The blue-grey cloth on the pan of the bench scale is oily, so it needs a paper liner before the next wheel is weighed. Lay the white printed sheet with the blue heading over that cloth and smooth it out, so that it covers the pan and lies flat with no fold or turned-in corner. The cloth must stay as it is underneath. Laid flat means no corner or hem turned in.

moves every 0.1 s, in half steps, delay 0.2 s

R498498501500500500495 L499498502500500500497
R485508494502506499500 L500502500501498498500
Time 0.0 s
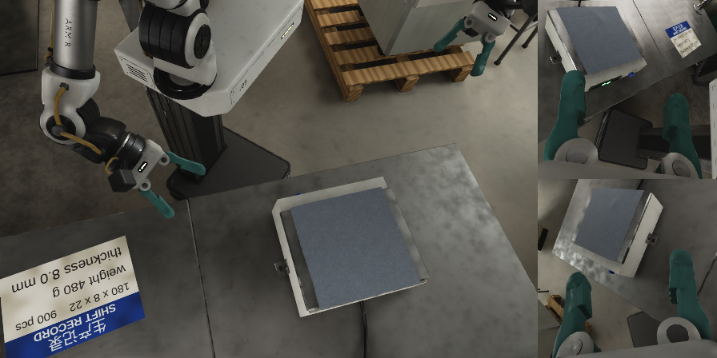C565 R473638306574559469442535426072e461550370 L595624369450552430413473542072e549570424

R466520482507516496488 L502510494501496498493
R446534469512524493500 L504516487503492497500
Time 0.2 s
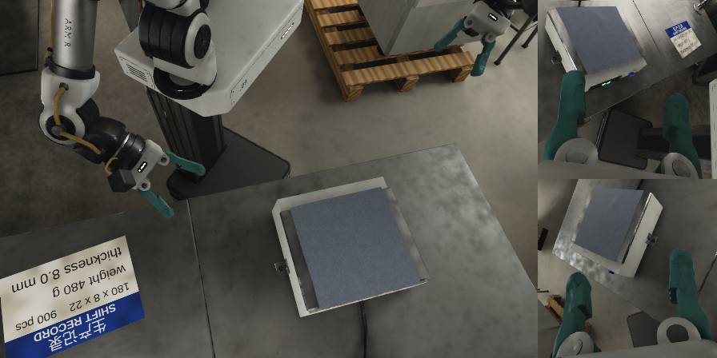C565 R473638306574559469442535427072e461550370 L595624369450552430413473542072e549570424

R434542462515530492481 L505520483506490495495
R430546462517532492500 L508524481506490493500
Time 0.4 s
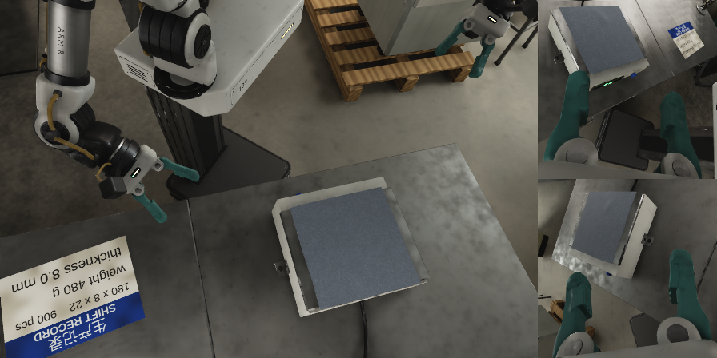C565 R469641303573559466437538432071e459551366 L596626368452552430412473540065e549570423

R429548466517534492495 L510528480506488493495
R438546477517534492500 L511528478506488493500
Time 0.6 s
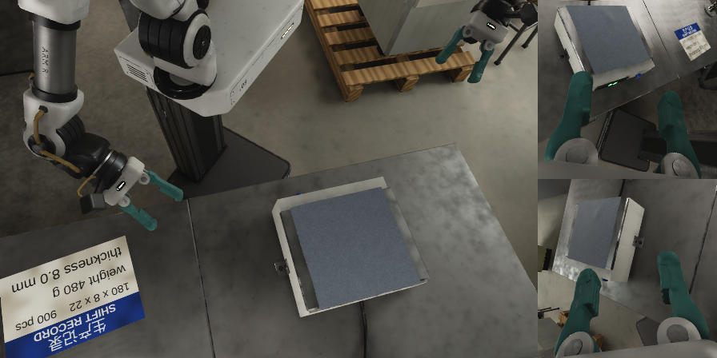C565 R462646299571559461432544441053e455553359 L596628366456555429410474536060e548570422

R448544487517534492496 L513530479506486493495
R456540495517534492500 L512530481506486493500
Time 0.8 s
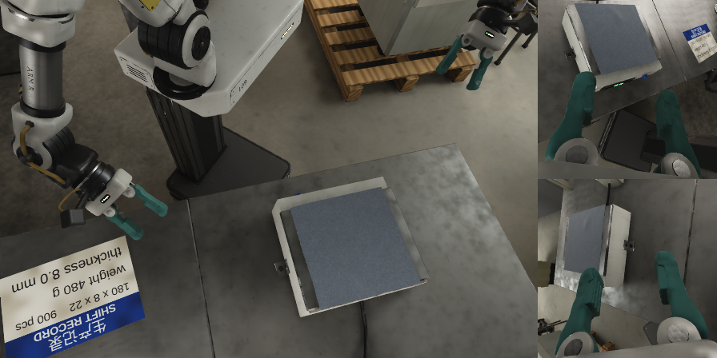C565 R455651296568559457427549452048e451555353 L598631363460557429408475532055e548571421

R458542500517534492495 L512530481506486493495
R460542503517534492500 L510528480506486493500
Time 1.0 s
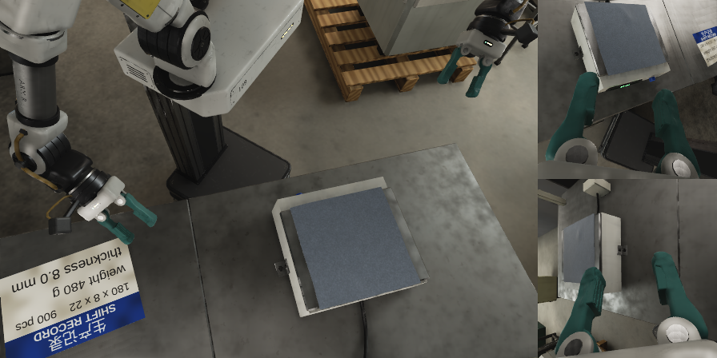C565 R451656294565560453424554464044e448558349 L599634361464560428407477527050e548572420

R458544500517534492496 L511528478506488493495
R457542498517534492500 L511528478504488493500
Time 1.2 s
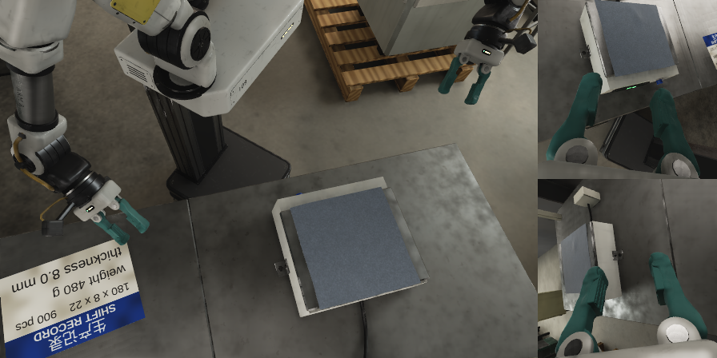C565 R446660294561561449422558477039e446560346 L600638358469562428405478522045e548573418

R454544495517534492495 L512530481504486493495
R452544494517532492500 L510528480506486493500
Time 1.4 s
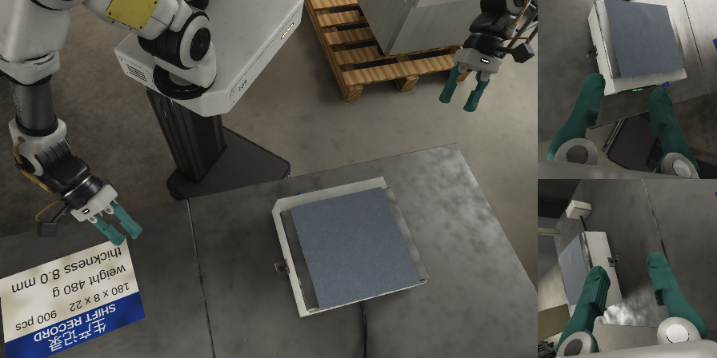C565 R443664294558562447422561487035e444562343 L601640356472564428404479519040e548574417

R452542492517532492495e473528479 L510528480506486493495
R450542492517534492500 L513528479506486493500
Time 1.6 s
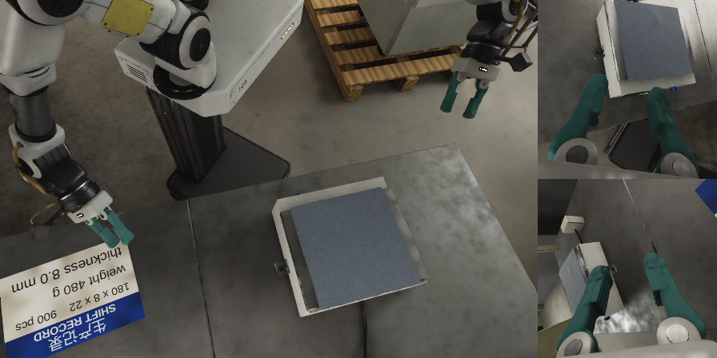C565 R439668293553564444423564500030e441565340 L602643354477565428403481514035e548575415

R451542490517534492494 L512528481506488493495
R449542489517534492500 L512530481506488493500
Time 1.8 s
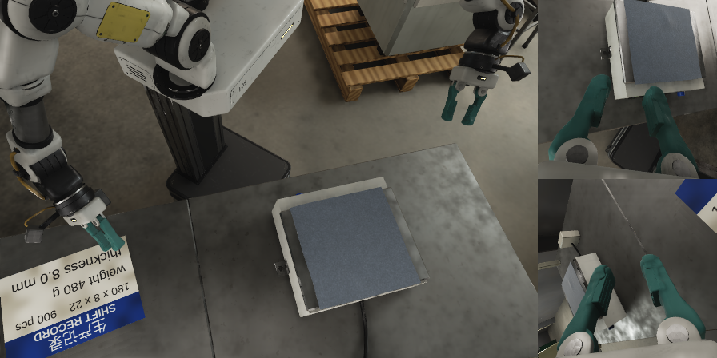C565 R433674292547566442427566516025e438568338 L604647351483568429402483508030e547576414

R448544487517534492495 L513530479506486493495
R448544487517532492500 L511528478506486493500
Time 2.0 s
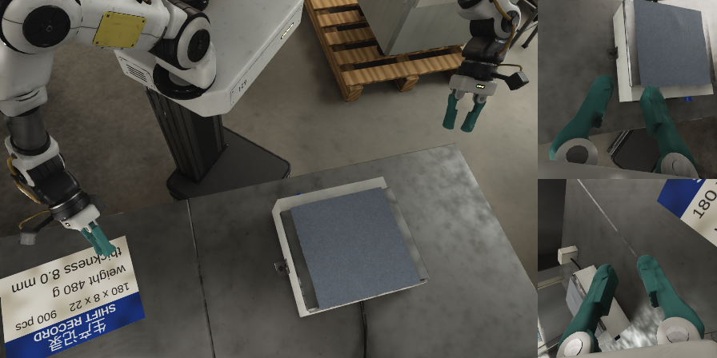C565 R427679290542569441431567528019e436571336 L605650348487570430401485503025e547577412

R448544487517532492495 L510526480506488493494
R448544487519532493500 L510528480504488493500
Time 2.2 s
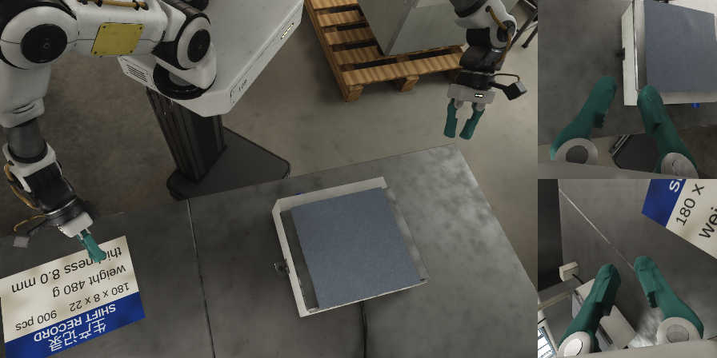C565 R422684289537571440437567540014e434575333 L606654346492572431401487498020e547579410

R447544488519534493500 L512528481504486493496
R448544487517534492500 L512528481506486493500
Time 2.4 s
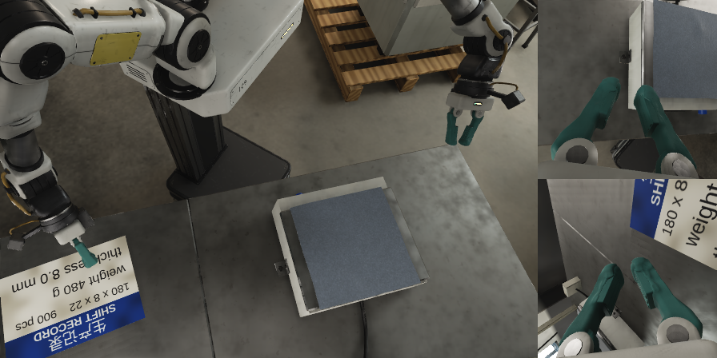C565 R418687287534573441443566548009e432579331 L607656344495573432401489495014e546581408

R450544487517534492492 L512528481506488493497
R450548487516530494500 L510528480506488493500
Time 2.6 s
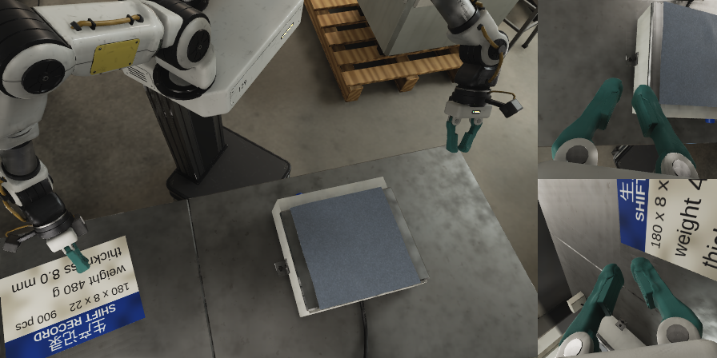C565 R413692286530576442451564559009e430583329 L608659342500575433401491490010e546583407

R453552488514526496500 L510526480506488493500
R455560489509520497500e476560489 L510524482504488493500
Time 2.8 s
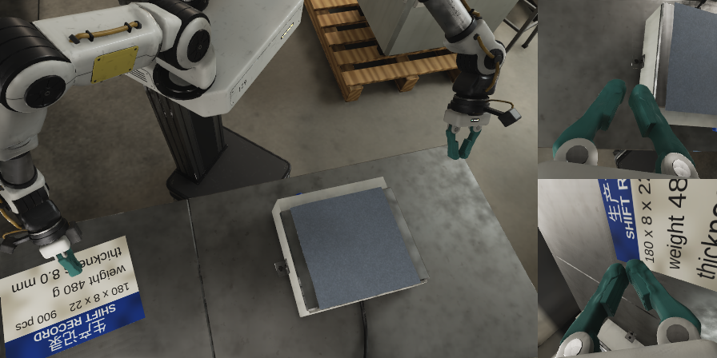C565 R406698284524579444463561570000e429587327 L610663339506576436401494484005e546585405

R457570489e471574491 L508522486504490495495
R463570491e470580495 L505514489503492497500
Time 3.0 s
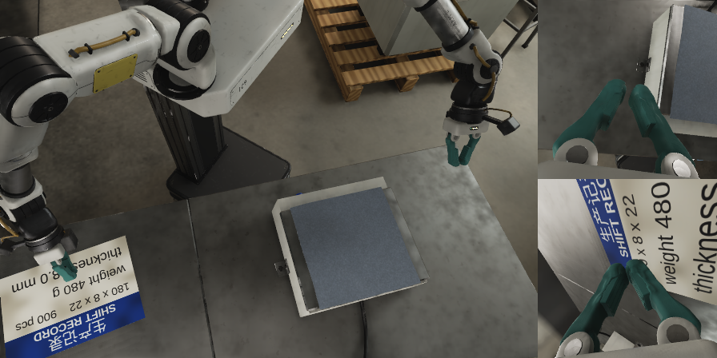C565 R401704282521581446470558576000e427592325 L611666336510578438402497480005e545588403

R471564493 L504512493503494497500
R480544496 L503506497
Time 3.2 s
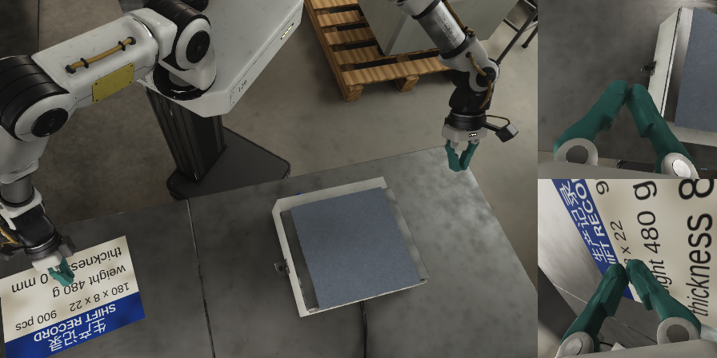C565 R397712281520582446473557577000e424600324 L612668335513578439403498477000e545590401

L502502501501498498500
hold
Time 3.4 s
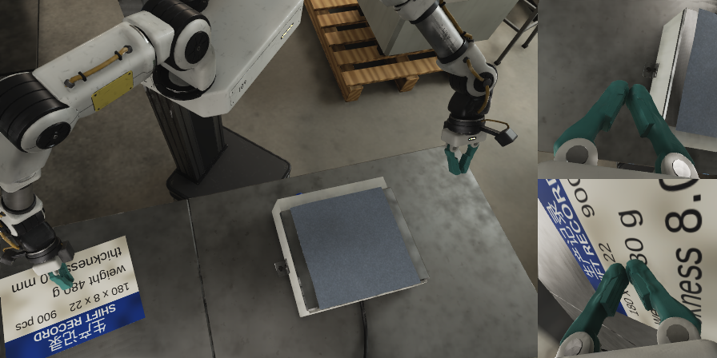C565 R394719280520582446473557577000e422607324 L612669334515579440403500475000e545592400

hold
hold
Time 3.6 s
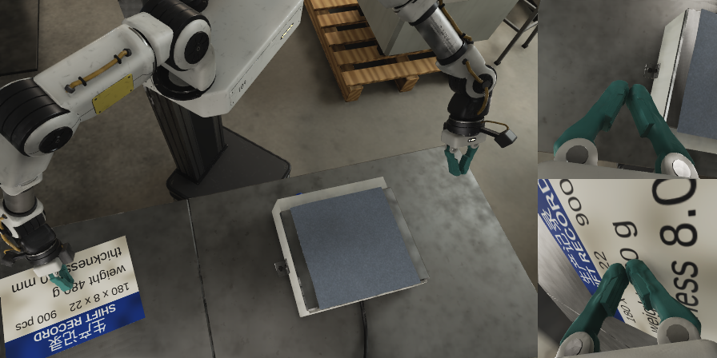C565 R394720280520582446472557577000e421610324 L613670333516579441403500475000e545592400

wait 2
R499496504 L498496506
hold
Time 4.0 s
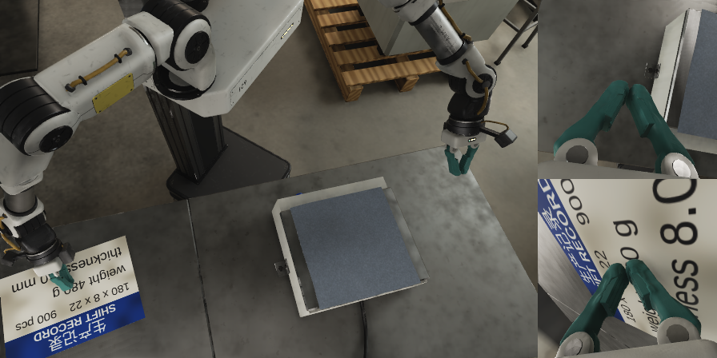C565 R394720280520582446472557577000e421610324 L613670333516579441403500474000e545592400

hold
hold
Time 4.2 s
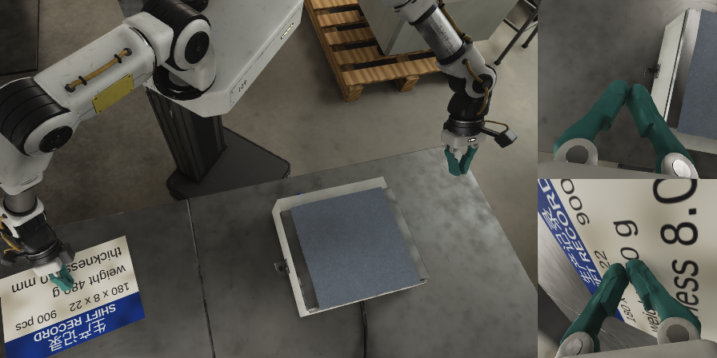C565 R394720280520582446472557577000e421610324 L613669334516579441403500475000e545592400

hold
R499502502
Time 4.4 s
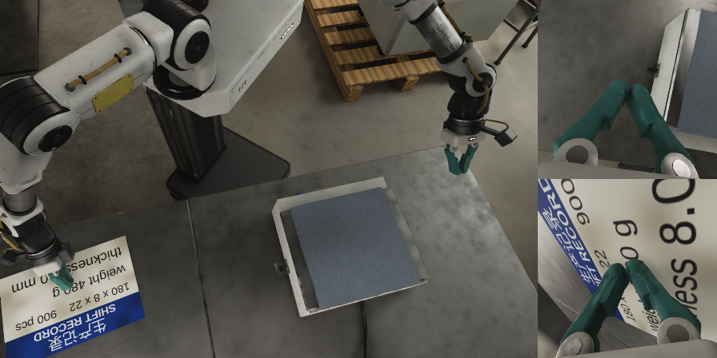C565 R394719280520582446472557577000e421610324 L612669334516579441403500474000e545591400

R499506502
R501510502
R501510502
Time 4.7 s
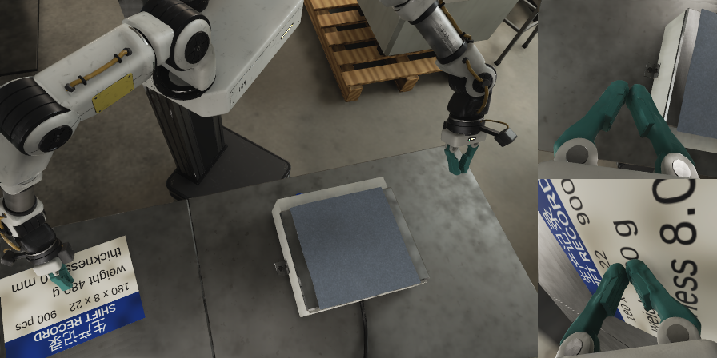C565 R394720280520582446472557577000e421610324 L612669334516579441403500474000e545592400

R499510502
R499498502
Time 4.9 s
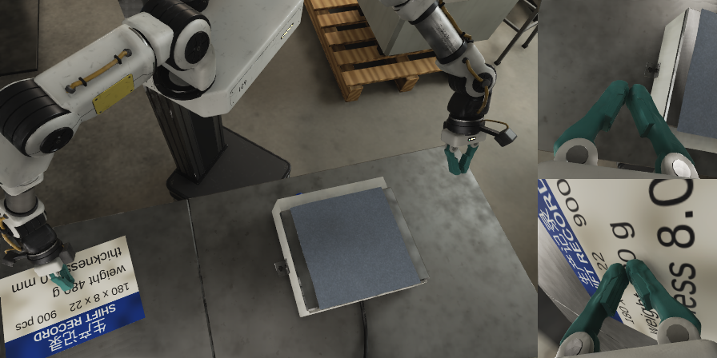C565 R394721280520582446472557577000e421611324 L613669334516579441403500475000e545592400

hold
hold
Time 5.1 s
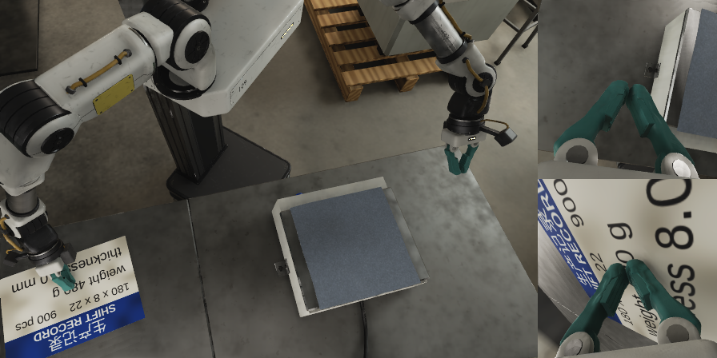C565 R394721280520582446472558577000e421612324 L613669334516579441403500474000e545591400

hold
hold
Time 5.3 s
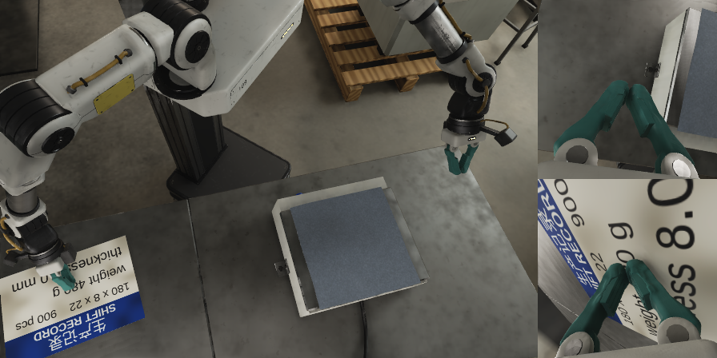C565 R394721280520582446472557577000e421612324 L613669334516579441403500474000e544592400

hold
hold
R500498506
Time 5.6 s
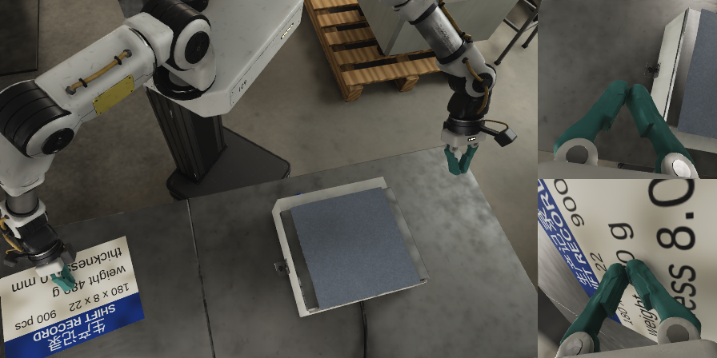C565 R394721280520582446472557577000e421611324 L613669334516579441403500474000e544592400

R501500511
R508500523
R514500538
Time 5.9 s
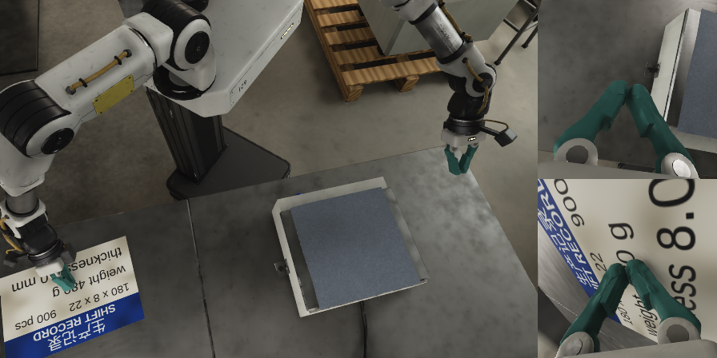C565 R394721280520582446472557577000e421611324 L613669334516579441403500474000e545592400

R521500554
R526500566
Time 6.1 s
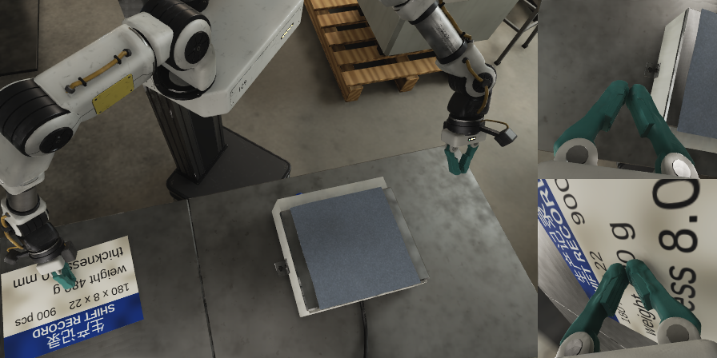C565 R394721282520582446472557577000e421611324 L613669334516579441403500474000e545592400

R530500574
R530500574
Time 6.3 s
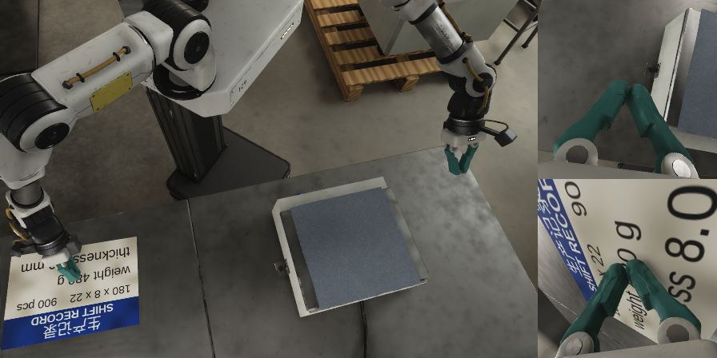C565 R396721287519582446472557577000e420609325 L613669334516579441403500474000e545592400

R530502576
R530502576
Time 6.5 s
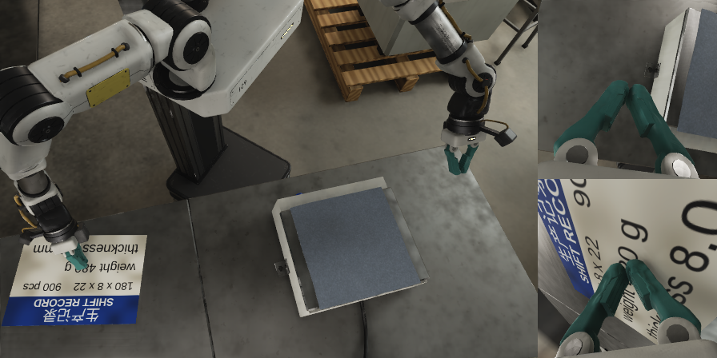C565 R399721294519582446472557577000e419606326 L613669334516579441403500474000e545592400

R530502576
R531502572
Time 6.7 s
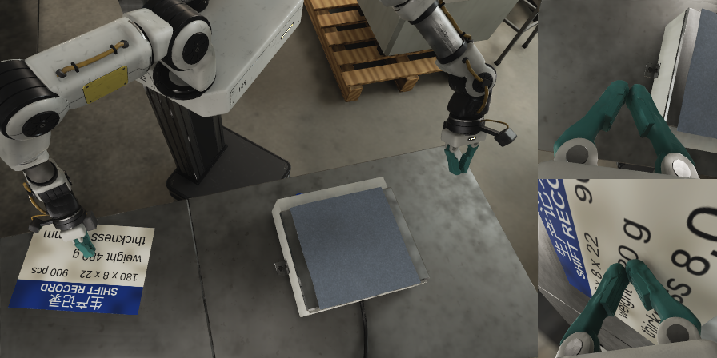C565 R402721301519582446472557577000e418605328 L613669334516579441403500474000e544592400

R527500562
R521502550
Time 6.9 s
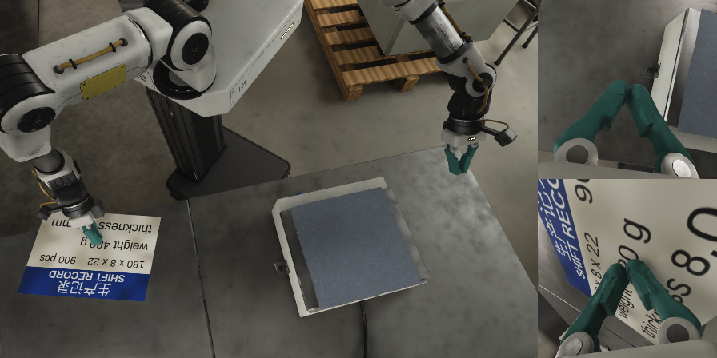C565 R405721309519582446472557577000e417604329 L613669334516579441403500474000e544592400

R514502531
R506502516
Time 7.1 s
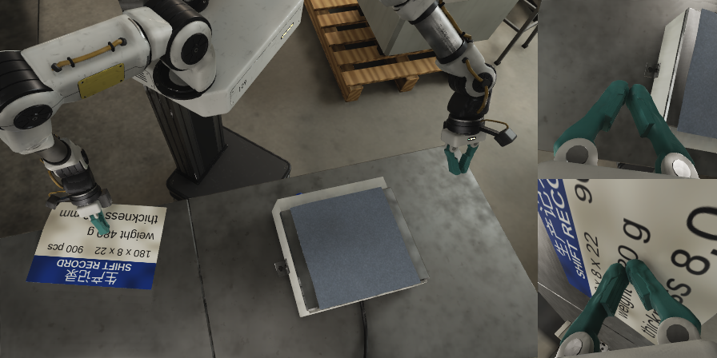C565 R408721314519582446472557577000e416604330 L612669334516579441403500474000e544592400

hold
hold
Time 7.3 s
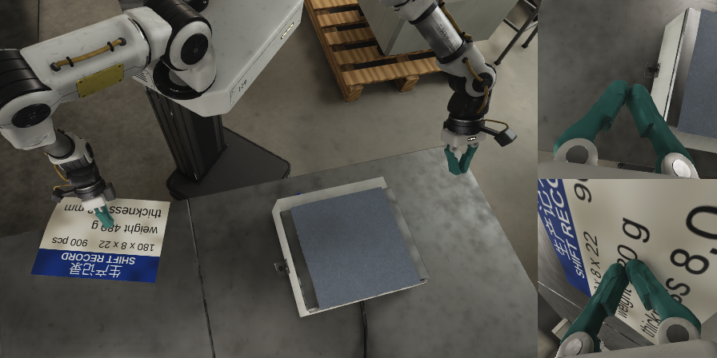C565 R410721319519582446472557577000e416604331 L612669334516579441403500475000e544592400

R498484514490502497500
R496468528481504494510
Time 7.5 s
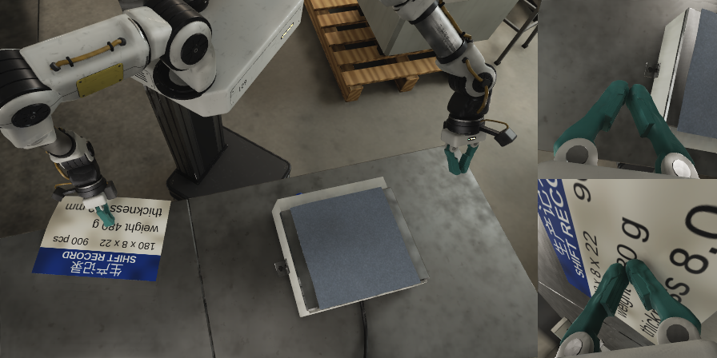C565 R410721319519582446472557577000e416604331 L613669334516579441403500474000e544592400

R492466548471506491508
R493478567467506490512
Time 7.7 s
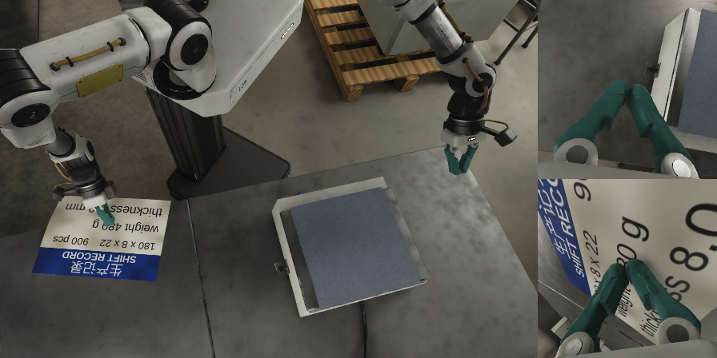C565 R410721320520581444473559576000e415604331 L613669334516579441403500474000e544592400

R494488577466508488500e457556546
R492496577466508488514e469578533
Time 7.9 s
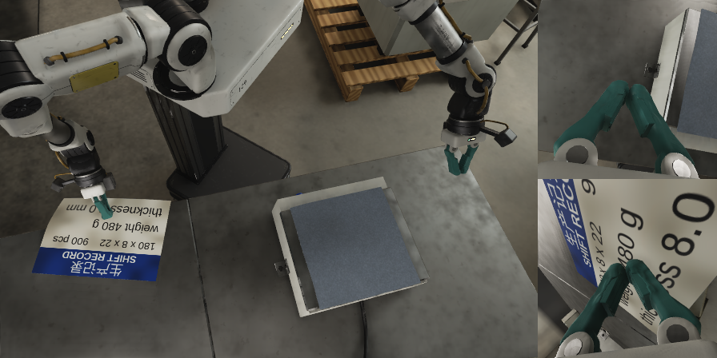C565 R409717324520575437476566571000e411604336 L612669334516579441403500475000e544592400

R492512569465506490500e478598531 Le499500502
R494526557465506490512e486610533
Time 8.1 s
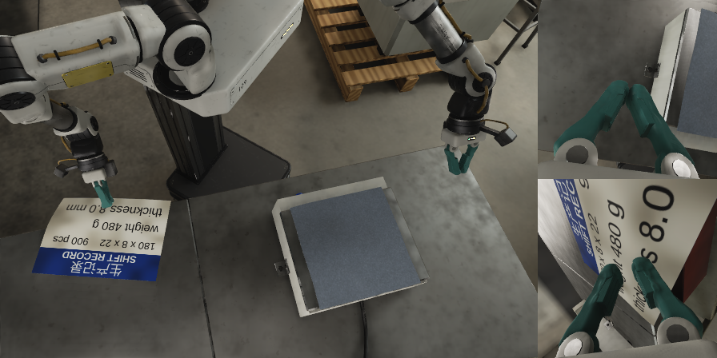C565 R409716330521568430479573565010e407609341 L612669334516579441403500475000e545591400

R498532529469506491500e496600528
R502530501473504492500e505580518
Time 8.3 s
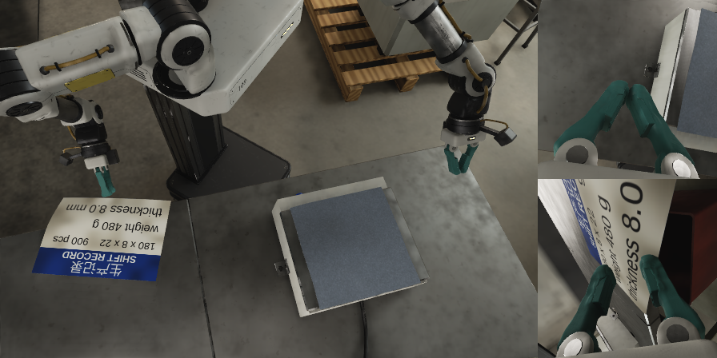C565 R408716337522559422484581557024e404618344 L612669334516579441403500475000e545591400

R508522473479502494500e509550505
R513510458484502497486
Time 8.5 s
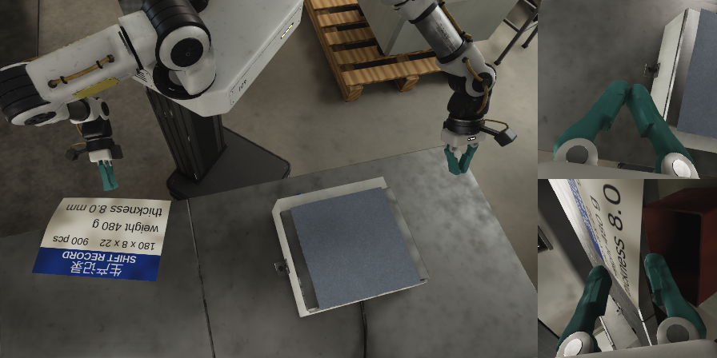C565 R407719342522548415488587547032e404628347 L612669334516579441403500475000e545591400

R513502450486502498500
R511502455488500497500
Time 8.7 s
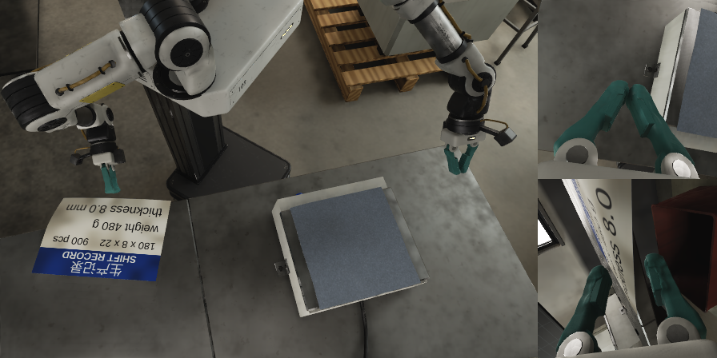C565 R407722341523540411491592539032e405634348 L612669334516579441403500475000e545591400

R508500473492500498500
hold
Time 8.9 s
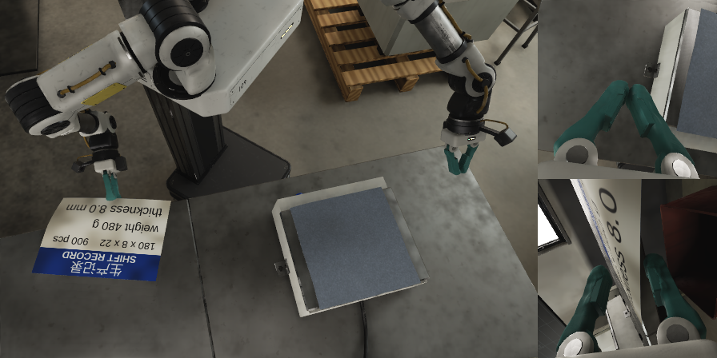C565 R409723335522534409492594533024e405635347 L612669334516579441403500475000e545591400

hold
R499498502500500500482
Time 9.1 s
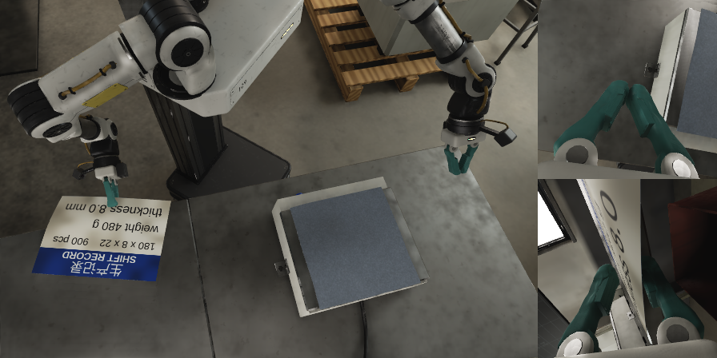C565 R410723331523531408493595530018e406636346 L612669334516579441403500475000e545591400

R499498502
hold
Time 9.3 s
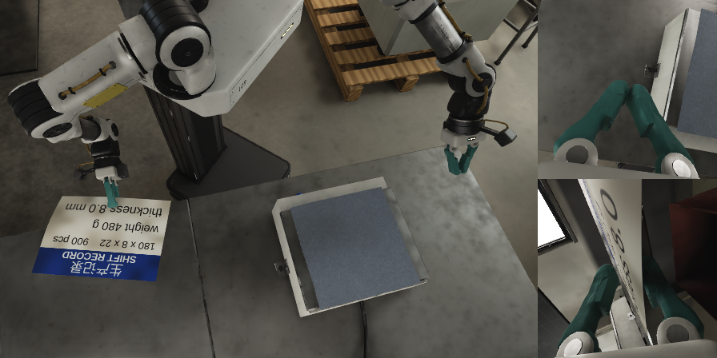C565 R410723331523531408493595530018e406636346 L612669334516579441403500475000e545591400

hold
hold
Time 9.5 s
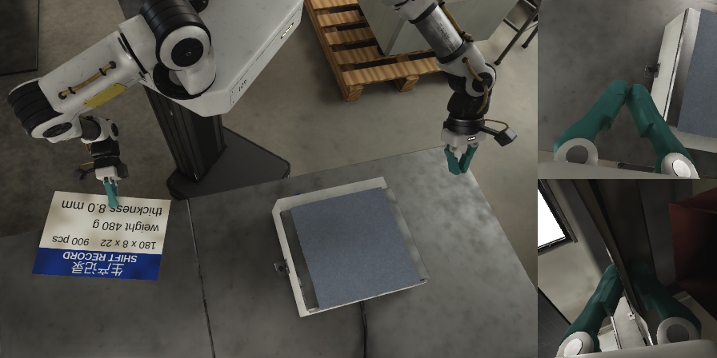C565 R410723331523531408493595530002e406636346 L612669334516579441403500474000e545591400

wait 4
R503470490508500502500
R508440479513500504500
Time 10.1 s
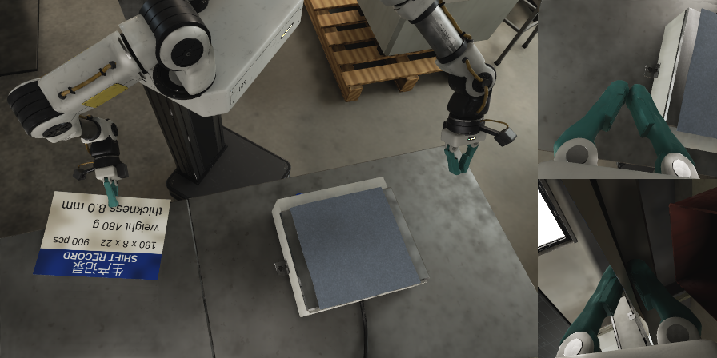C565 R410723331523531408493595530002e406636346 L612669334516579441403500474000e545591400

R517424465515500505500
R526424455513498504500
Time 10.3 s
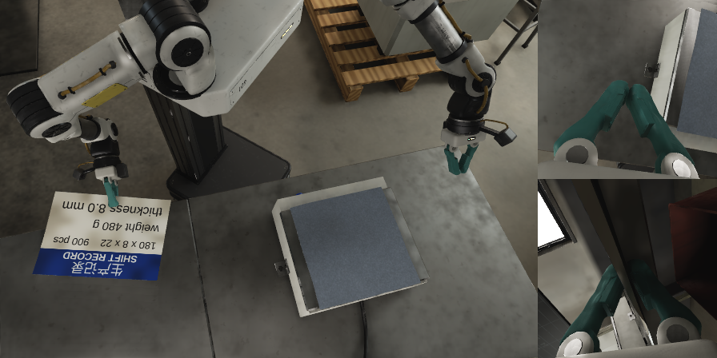C565 R410721330522533408493595532002e406633344 L612669334516579441403500474000e545591400

R539428441510498501500
R550434429e544414457
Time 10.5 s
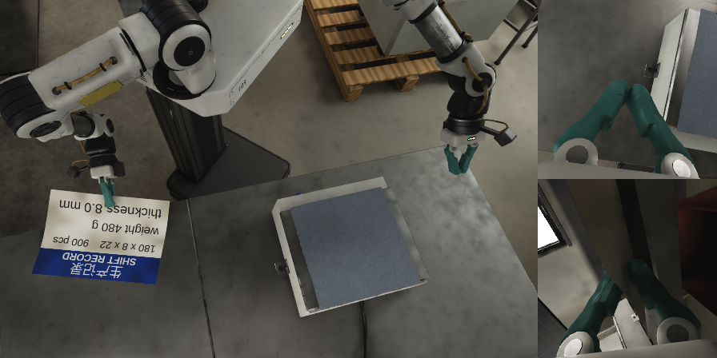C565 R411716328521537410491593536002e408624339 L612669334516579441403500474000e545591400

R557440419500500500500e546416466
R560444418500500500500
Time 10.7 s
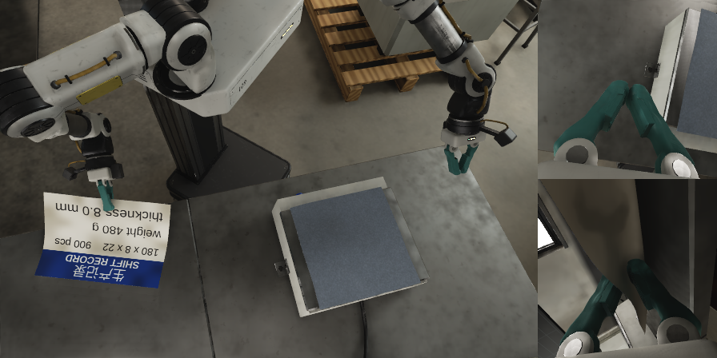C565 R415707321521543412490590542002e412614333 L612669334516579441403500474000e545591400

R562446418
R561448420502500501500
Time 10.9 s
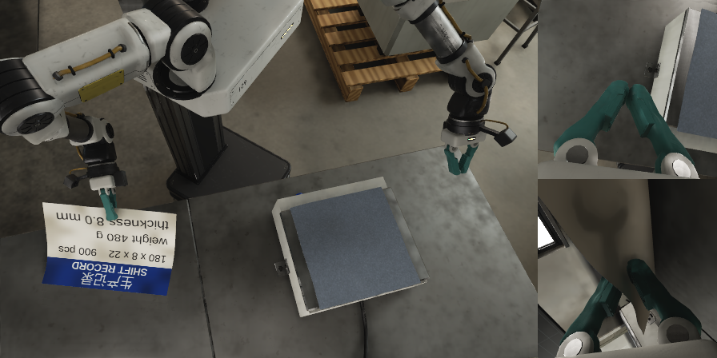C565 R421701313521543412490590542002e416605329 L612669334516579441403500474000e545591400

R561448420
R563446421
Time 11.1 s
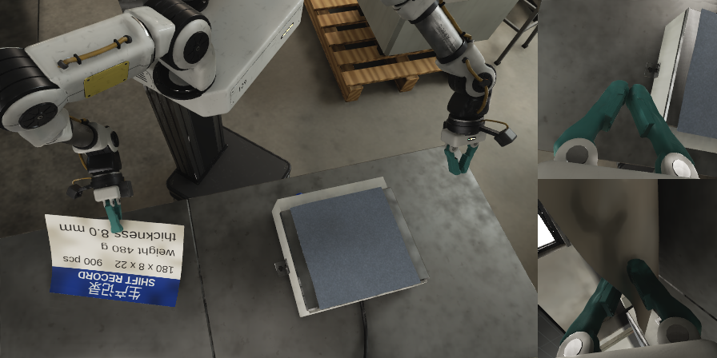C565 R427695304521544413490590543002e422598326 L612669334516579441403500474000e545591400

R563446423500498500500
R562444425502498501500e559436513
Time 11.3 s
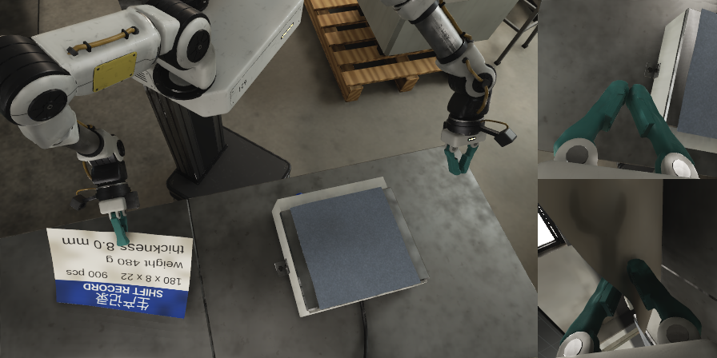C565 R433690296521545413490589544002e429590325 L613669334516579441403500474000e545591400

R563440429502500501500
R565436436
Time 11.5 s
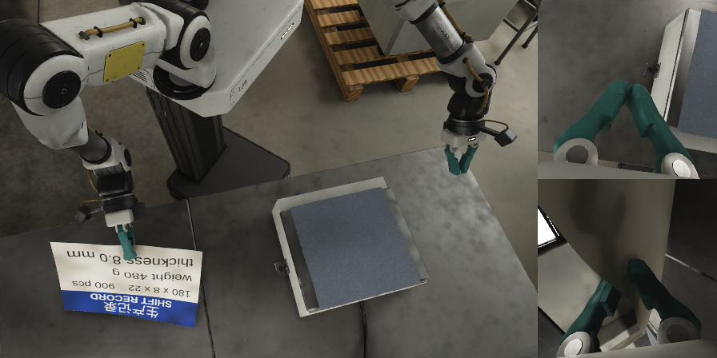C565 R440685287521545413489589544002e436584325 L613669334516579441403500474000e545591400

R568430445502498501500
R571426450502496501500
